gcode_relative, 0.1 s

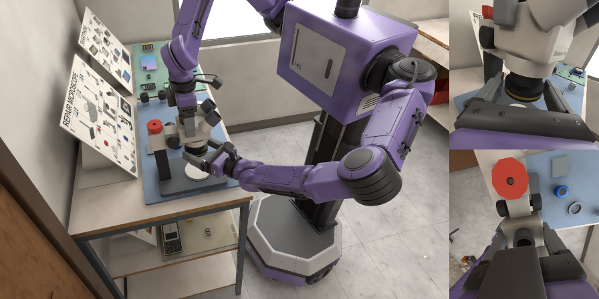R 514 -57 1065, 0 0 -100, -24 -97 0, 72. L 497 -53 967, 44 -90 -1, -90 -44 0, 81. Base. Camera 739 575 1607, -34 -63 -70, -88 48 0

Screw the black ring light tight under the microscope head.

T1 G91 G1 X0.0 Y0.0 Z0.0 A0.0 B0.0 C0.0 S61.8
T2 G91 G1 X0.0 Y0.0 Z0.0 A0.0 B0.0 C0.0 S86.0
